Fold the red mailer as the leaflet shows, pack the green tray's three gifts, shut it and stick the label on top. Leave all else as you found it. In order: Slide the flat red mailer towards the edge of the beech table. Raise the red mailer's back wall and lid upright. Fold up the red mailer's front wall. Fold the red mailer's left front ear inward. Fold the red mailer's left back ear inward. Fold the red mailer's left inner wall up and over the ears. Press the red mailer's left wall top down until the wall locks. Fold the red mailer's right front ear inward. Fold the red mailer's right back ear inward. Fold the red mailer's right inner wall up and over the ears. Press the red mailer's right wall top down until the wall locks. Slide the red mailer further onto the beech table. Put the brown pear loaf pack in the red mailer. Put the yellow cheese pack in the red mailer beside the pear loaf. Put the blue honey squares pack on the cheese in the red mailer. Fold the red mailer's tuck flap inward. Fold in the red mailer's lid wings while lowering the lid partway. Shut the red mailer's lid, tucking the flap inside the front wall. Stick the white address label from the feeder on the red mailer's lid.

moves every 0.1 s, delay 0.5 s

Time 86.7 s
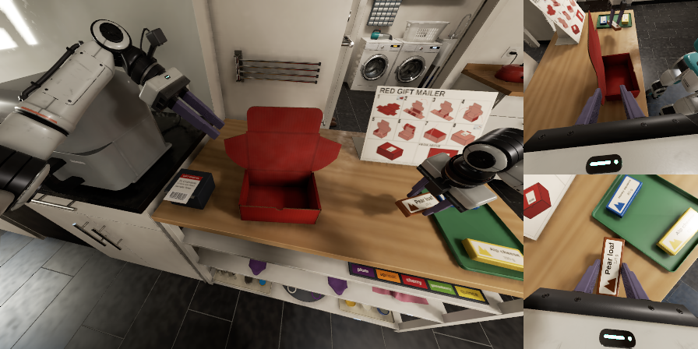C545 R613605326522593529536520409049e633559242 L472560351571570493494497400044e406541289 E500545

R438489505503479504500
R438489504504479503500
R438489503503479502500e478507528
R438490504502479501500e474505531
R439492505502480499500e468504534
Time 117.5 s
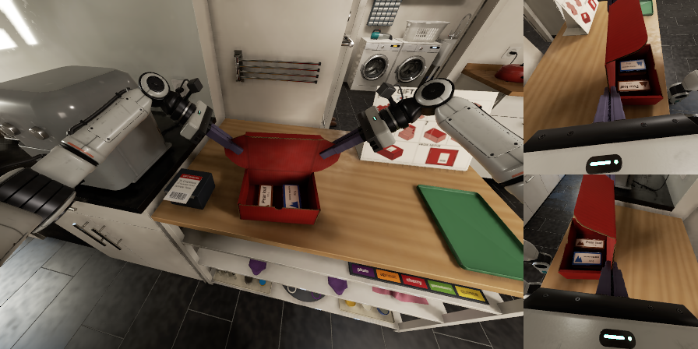C545 R547582354432571521529499596002e619553270 L485582358570570512515501401002e404555284 E500545

R497502495501526500500 L502502495501474500500
R496503495502525501500 L503503495501474500500
R496503496503525501500 L503503495502475499500
R496503496503525501500e484512518 L503503495502475499500
R495504496503525502500e478515523 L504503496502475498500
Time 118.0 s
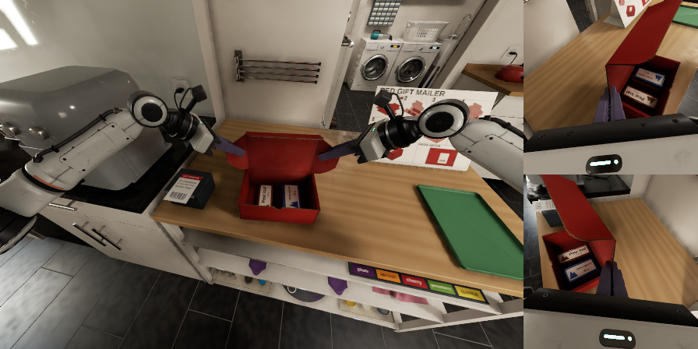C545 R546582351451569553572498570002e627552260 L486582356556569545561502421002e394558277 E500545

R495504496505525503500 L504504495504475497500
R495506494509522503500 L503505493509478496500
R496508492514519503500 L502507491513481495500e522521500
R497510489518514503500 L501510489517486495500e514523493
R498512488521509502500 L501511488520491496500e507525487
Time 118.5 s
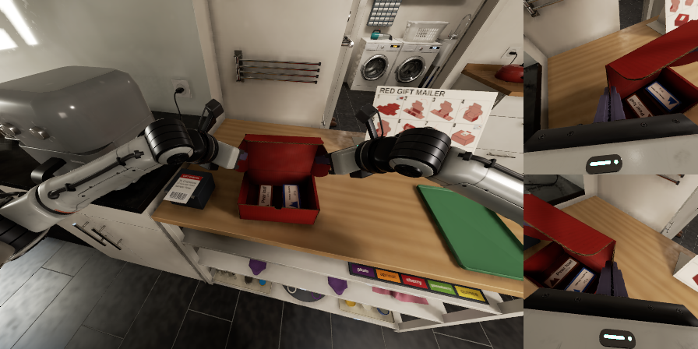C545 R544582348482563575596497527002e620558267 L487582352529563572592503461002e402564280 E500545

R499514488522504500500 L500513488522495497500e500524483
R500515488523501499500 L499514488523498498500e497521481
R500517489524500498500 L499516489524500499500e497519481
R500516490522500499516 L499515490522500499500e501517485
R499511494513500499500 L500509494513500500500
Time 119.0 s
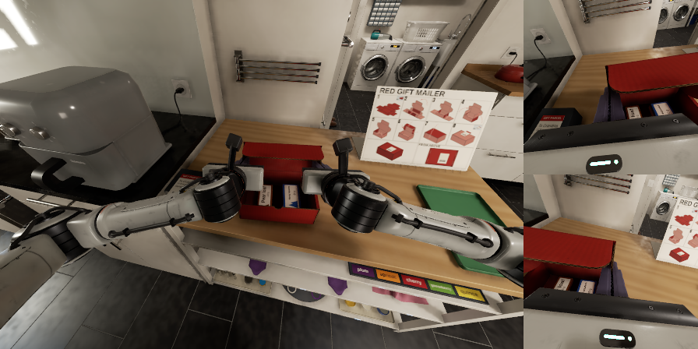C545 R542585343508538592600501490002e609574269 L489585347504538592600499496002e412576278 E500545

R500504498
hold
hold
L500501500500500500500
R500500498500499500500
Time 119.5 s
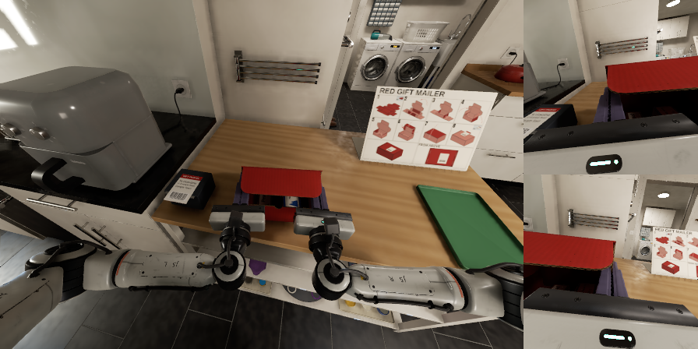C545 R541592337510493599599504490002e607583260 L488592341503493600600496496002e412586269 E500545

R498501486500494500500
R497502472500489500500e522489485
R498502466500484500500e531480480
R499502465500481500500e536472476
R500502466501478500500e538464473
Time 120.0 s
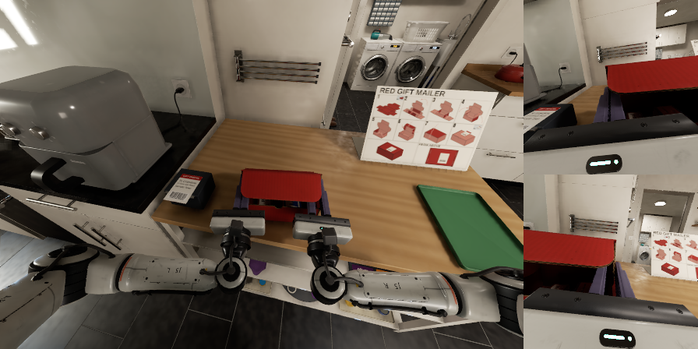C545 R541592336510493599599504490018e608583260 L488592340503493600600496496002e412586269 E500545

R502502470501478500500
R502502482500486500500
R502500496
R513497509500502498500
R526493518499505495500
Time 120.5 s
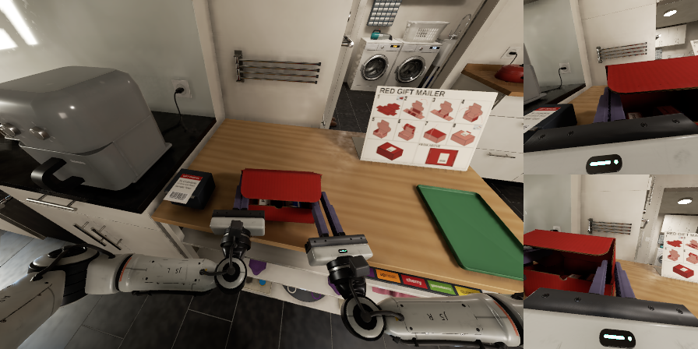C545 R540594320483493598598504518018e625571248 L488593341503493600600496496002e412586269 E500545

R531491522499506493500
R531491524498506493482
R525490531494504492500
R517489537489502490500
R505490534486499489500
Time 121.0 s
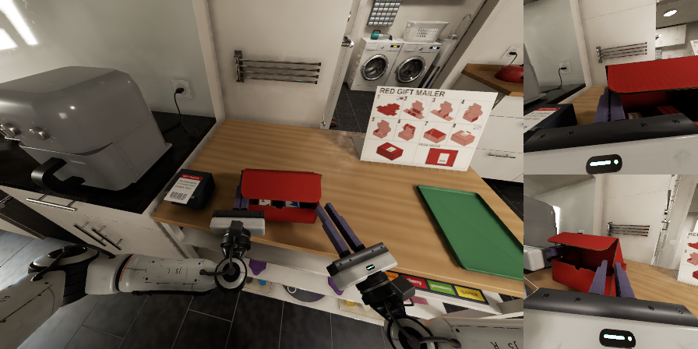C545 R545593316469494595595502532018e632560242 L488593340503493600600496496002e412586269 E500545

R494492528485496490500
R489494525484495491500
R485495523484495492500e495484525
R482495520484494492500
R481496518483493492500
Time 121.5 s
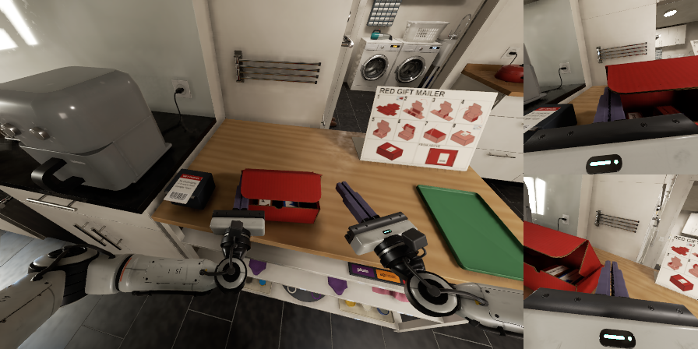C545 R557588333475510596596489526000e636548240 L488593340503493600600496496002e412586269 E500545

R479496514481493493500
R478495511480493494500
R478495505480492496500
R479495497479491500500
R479496491478490502500
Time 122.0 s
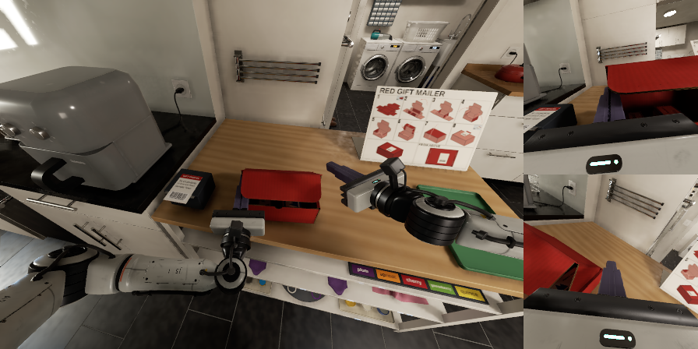C545 R549584346470542586590483540000e633540253 L488593340503493600600496496002e412586269 E500545

R477498489479488502500
R474500490481487502500
R472502493481487501500
R477506492485489501500e478497522
R488512487
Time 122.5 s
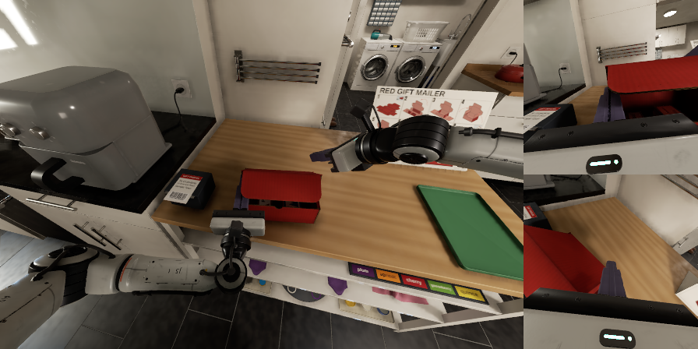C545 R538580349462571559581495558000e624528268 L488593340503493600600496496002e412586269 E500545

R497512488
R500507494500500500500
hold
hold
hold
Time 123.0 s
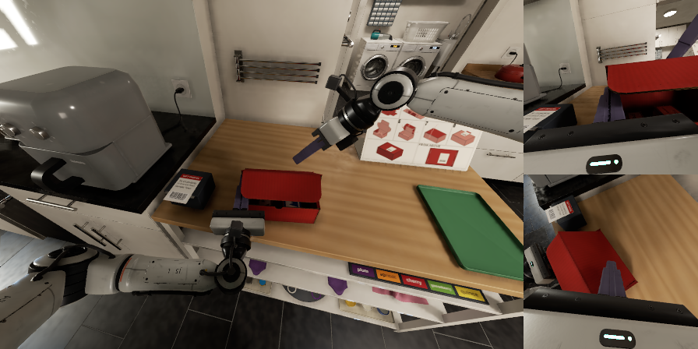C545 R525581344451584524567518572000e615525278 L488592340504493600600496496002e412586269 E500545

L501501501500499500516
L501501499500500500500
L500501487499505500500
L500503473499512500500
L497502465500516500500e463486486
L496501465501519500500e458478485
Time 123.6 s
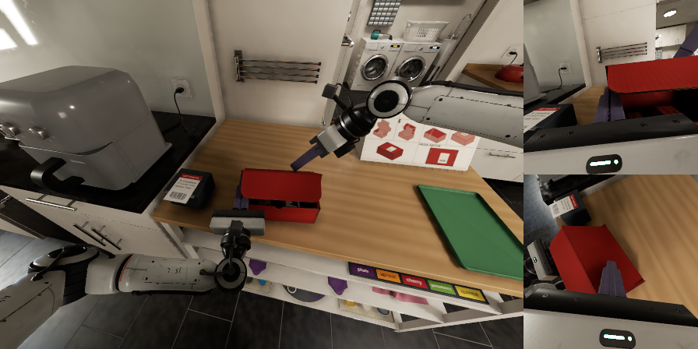C545 R525584342451584524567518572000e615526277 L488592340503493600600496496002e412586270 E500545

L495501467501522499500e454471482
L494502470500522500500
L496501482500514500500
L502500493499506500482
L522501493494504504500
